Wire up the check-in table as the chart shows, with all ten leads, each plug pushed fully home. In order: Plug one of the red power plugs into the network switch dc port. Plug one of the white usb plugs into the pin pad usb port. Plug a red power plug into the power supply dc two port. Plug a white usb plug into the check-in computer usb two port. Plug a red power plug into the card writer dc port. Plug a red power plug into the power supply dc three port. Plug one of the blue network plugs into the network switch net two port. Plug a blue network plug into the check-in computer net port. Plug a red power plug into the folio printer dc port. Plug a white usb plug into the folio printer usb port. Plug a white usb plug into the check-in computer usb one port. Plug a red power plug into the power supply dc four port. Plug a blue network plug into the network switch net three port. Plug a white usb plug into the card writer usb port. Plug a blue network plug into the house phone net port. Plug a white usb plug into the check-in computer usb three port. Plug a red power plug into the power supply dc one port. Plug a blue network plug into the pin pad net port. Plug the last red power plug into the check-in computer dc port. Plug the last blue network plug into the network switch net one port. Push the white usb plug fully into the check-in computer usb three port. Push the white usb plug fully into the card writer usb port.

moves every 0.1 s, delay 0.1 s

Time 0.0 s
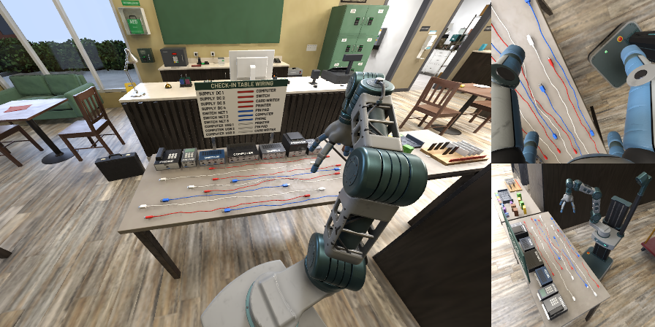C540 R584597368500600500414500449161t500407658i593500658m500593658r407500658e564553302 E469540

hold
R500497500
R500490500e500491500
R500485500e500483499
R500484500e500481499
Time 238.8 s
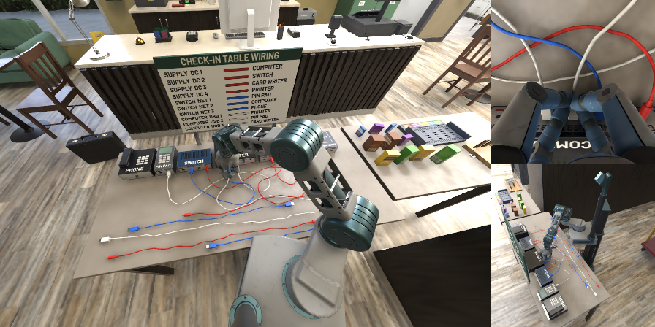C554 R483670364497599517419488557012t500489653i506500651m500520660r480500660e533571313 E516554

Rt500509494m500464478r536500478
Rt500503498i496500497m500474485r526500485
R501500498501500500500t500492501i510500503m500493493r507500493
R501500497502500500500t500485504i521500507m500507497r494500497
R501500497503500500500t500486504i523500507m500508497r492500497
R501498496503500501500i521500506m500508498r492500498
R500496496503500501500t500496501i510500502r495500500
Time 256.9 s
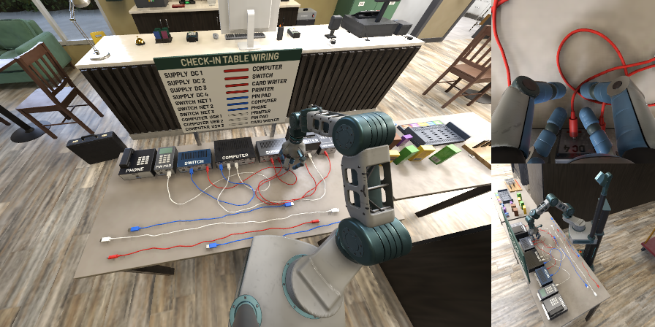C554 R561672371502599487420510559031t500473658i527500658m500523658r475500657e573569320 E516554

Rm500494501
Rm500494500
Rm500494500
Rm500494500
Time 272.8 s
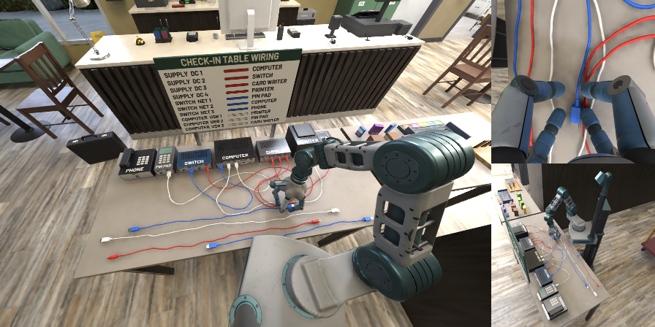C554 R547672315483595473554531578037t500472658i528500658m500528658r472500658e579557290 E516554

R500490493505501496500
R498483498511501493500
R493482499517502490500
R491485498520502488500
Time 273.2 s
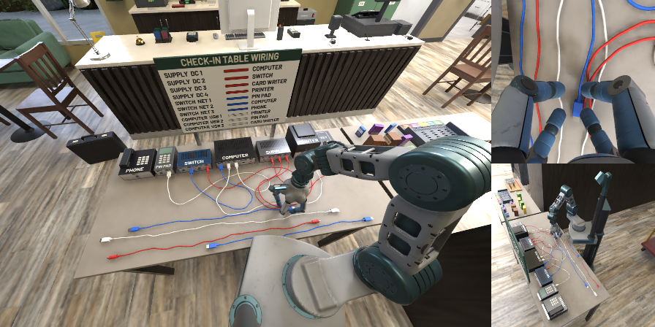C554 R545666314494599492558510581037t500472658i528500658m500528658r472500658e579552278 E516554

R493491499514501491500
hold
hold
hold
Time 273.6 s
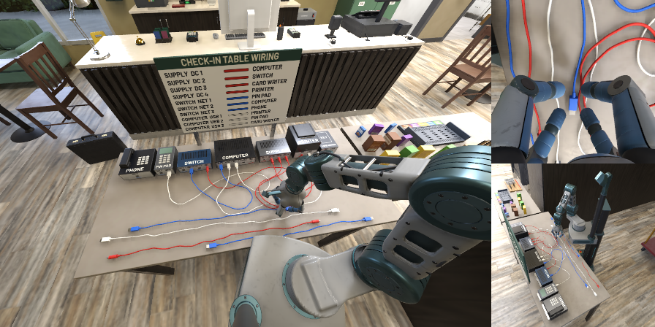C554 R544665314500600500559500581037t500472658i528500658m500528658r472500658e578550273 E516554

R502509500500502502500t500501500i499500500m500499500r501500500
R505518502500505504500t500505498i492500497m500491497r508500497e497507505
R506521503499506504500t500503500i497500500m500497500r503500500
R504518502500505503500t500506497i490500496m500490496r510500496
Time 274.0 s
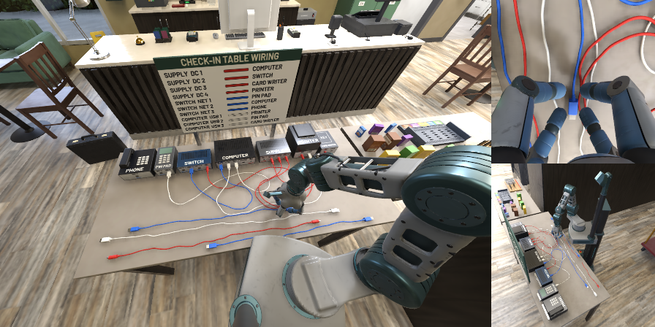C554 R546670314496600499563503577029t500475657i524500656m500523656r476500656e577552275 E516554

R502514501t500499501i502500501m500501501r498500501
R501510500t500499501m500503501r498500501
R501506500500500500500m500505502
Ri502500501
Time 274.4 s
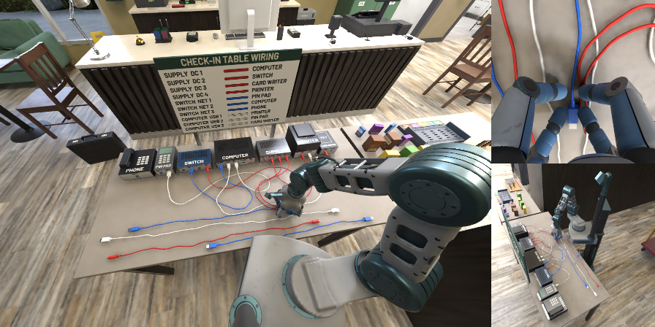C554 R546675315495600500565504576029t500475658i525500657m500523657r475500657e575553278 E516554

Rm500503501r499500501
hold
Rm500494501r506500501
hold
Rr506500500
Rm500494500r508500499
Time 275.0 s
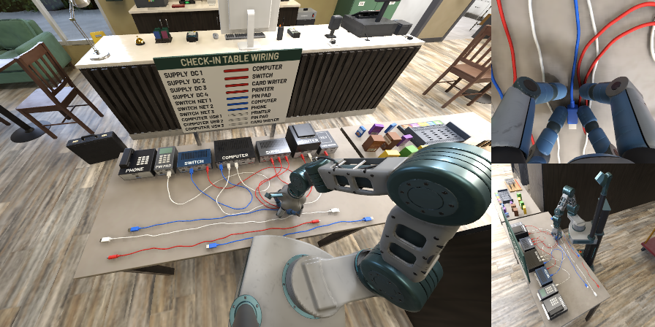C554 R547675315495600500565503576027t500475658i525500657m500521659r477500660e576553278 E516554

Rm500493499r510500497
Rm500492498r512500496
Rm500490496r514500494
Rm500489495
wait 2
R499497499
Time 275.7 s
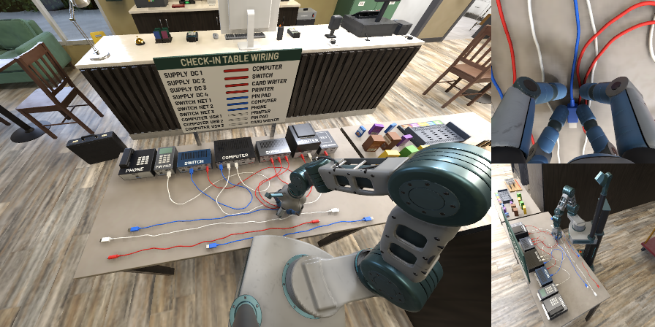C554 R547675315495600500565503576026t500475658i525500657m500520659r478500660e576553278 E516554

R499492499
R498485500500499500500
R498480501500498500500
R495475501499494500500
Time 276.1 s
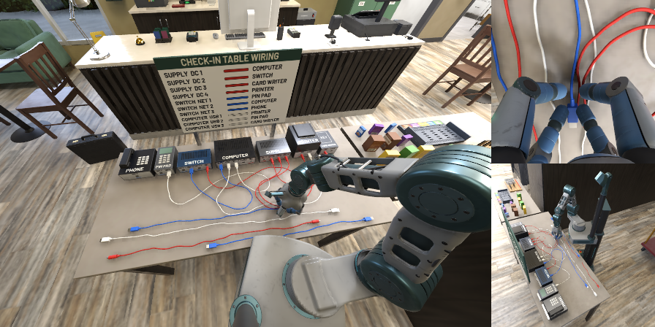C554 R546669315495600500564503577026t500475658i525500657m500520659r478500660e578551274 E516554

R493471501499490500500
R490467502500488500500
R486463503500486500500
R479461505500484500500
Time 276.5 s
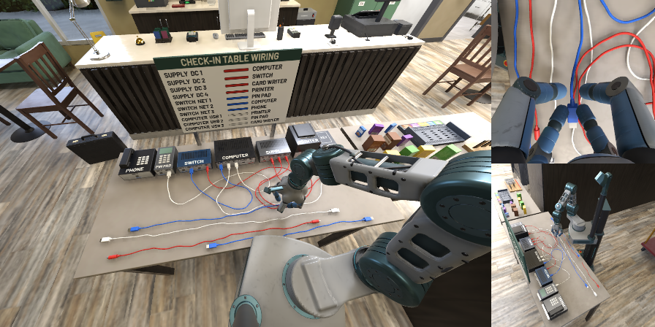C554 R541653316495600499547503588026t500475658i525500657m500520659r478500660e581549270 E516554

R471462507500482500500
R459471510499480499500
R449481514499478499500
R441493516500477500500
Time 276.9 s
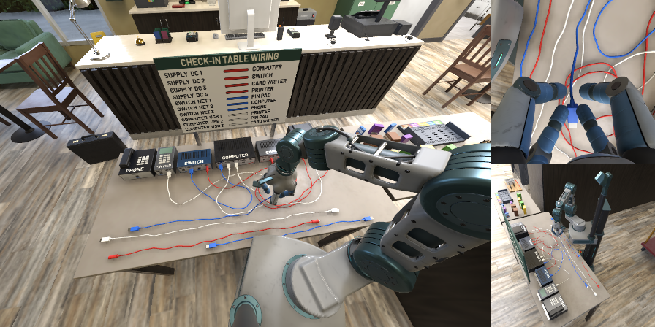C554 R523642321496600497519504598026t500475658i525500657m500520659r478500660e577549276 E516554

R438501516500477500500
R438505516500477500500e454515535
R438506517500476500500e453518532
R439506517501476501500
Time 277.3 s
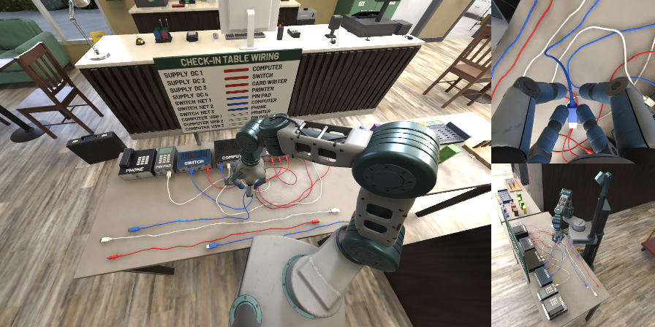C554 R500643327498600495489504599026t500475658i525500657m500520659r478500660e558555291 E516554

R439507517501477501500
R440512517500477501500
R442518517500477501500
R445525516501477501500
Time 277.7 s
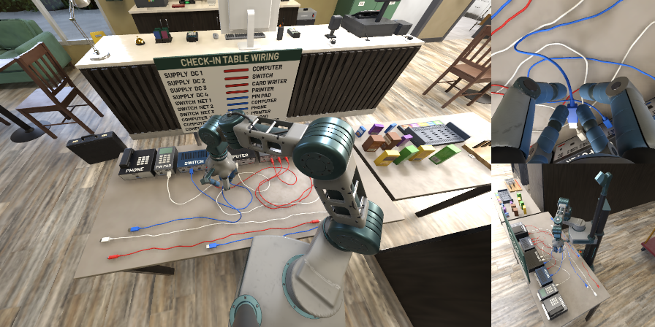C554 R475648334499600494456505590026t500475658i525500657m500520659r478500660e536564304 E516554

R448530515501477501500
R453531514501479501500
R458531514501481501500e460533515
R467528515501483501500
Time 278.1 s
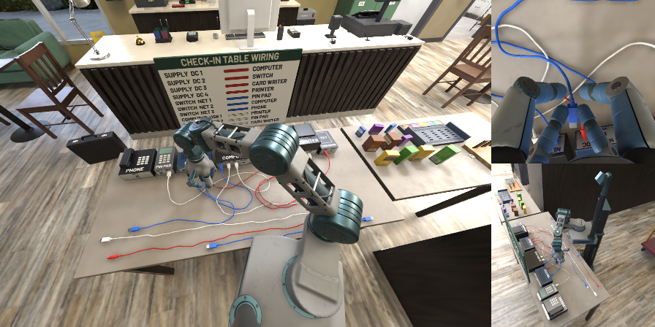C554 R454661340501600494430505571026t500475658i525500657m500520659r478500660e516577313 E516554

R476524517501485501500
R485517521501490501500
R493511523501495501500
R498507521
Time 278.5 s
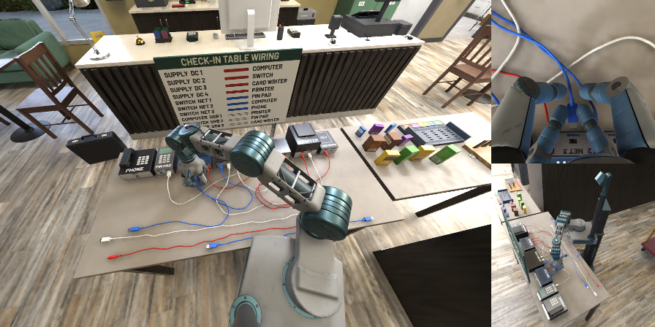C554 R447668348502600494420505559026t500475658i525500657m500520659r478500660e507585318 E516554

R499505516
hold
hold
R500499500
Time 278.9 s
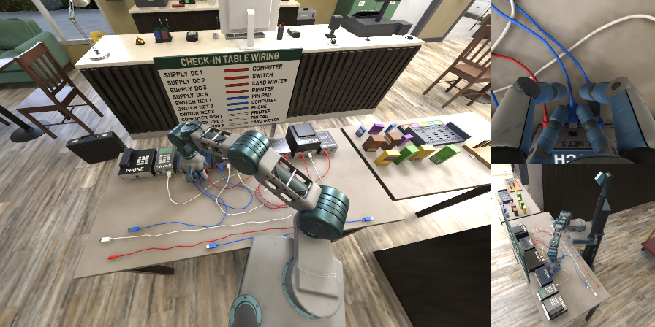C554 R447670352501600495419504559026t500475658i525500657m500520659r478500660e506587320 E516554

hold
R500500501
R500500503500501500500
R499500506500502500500
R499500506
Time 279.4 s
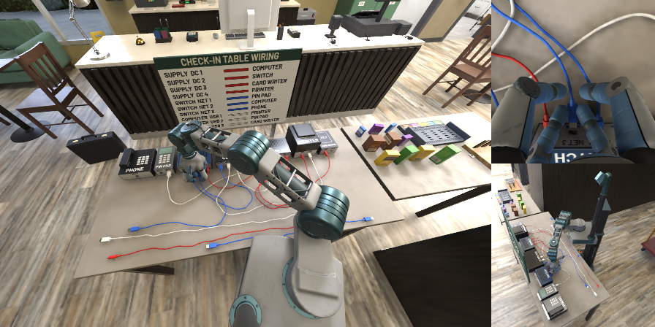C554 R446670353501600495420504560026t500475658i525500657m500520659r478500660e506587321 E516554

R499500504
R500499503
R500500504501500500500
R499501503503500501500
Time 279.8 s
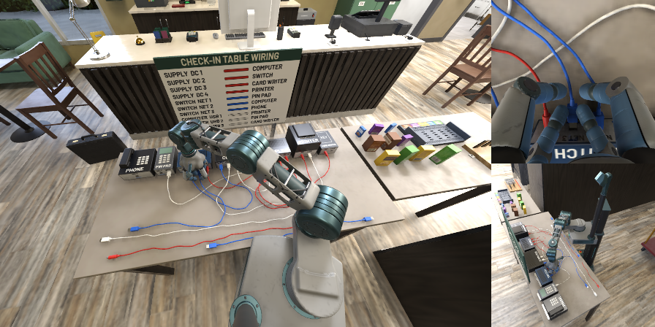C554 R446670355501600495420504561026t500475658i525500657m500520659r478500660e505588322 E516554

R499501502506500501500
R500500501510500501500
R500501500513500502500
R500500500510500501500
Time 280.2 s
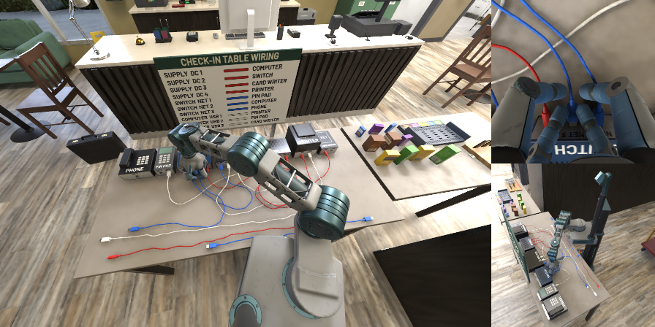C554 R446670356499600508421494560026t500475658i525500657m500520659r478500660e507586316 E516554

hold
hold
hold
R500499501t500506500i495500500m500497499r505500498
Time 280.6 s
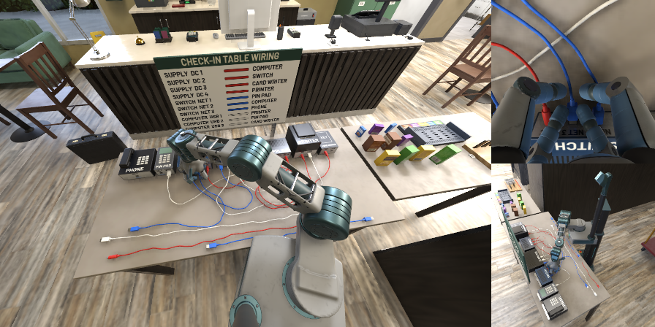C554 R446670356499599512420492560026t500475658i525500657m500520659r478500660e506586314 E516554

R500500502t500503499i497500499m500493497r509500496
Rt500509496i486500494m500482491r520500490
R500500503t500514491i477500486m500470482r532500481
Rt500519488i471500481m500462474r540500473
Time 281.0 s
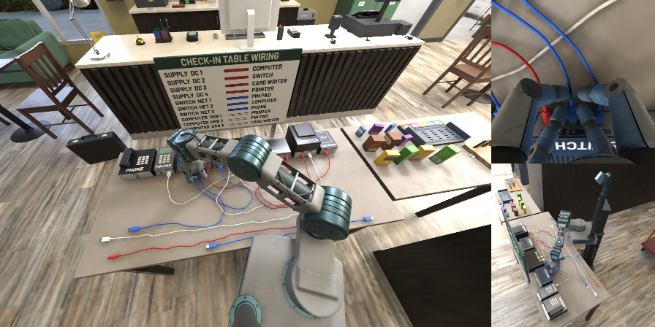C554 R446670357499599512420492560015t500485654i512500652m500519658r479500659e506586315 E516554

Rt500514492i479500486m500462474r541500473
R499500502t500510495i486500491
R499499503
hold
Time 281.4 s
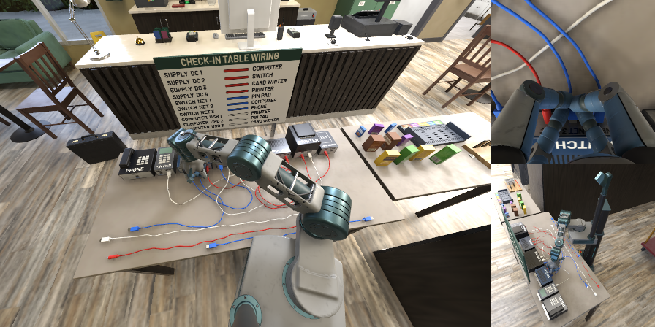C554 R446670357499599512420492560010t500489651i506500649m500518658r479500659e506586315 E516554

R500500502
R499500503
R499500505501500501500
R499500506502500501500
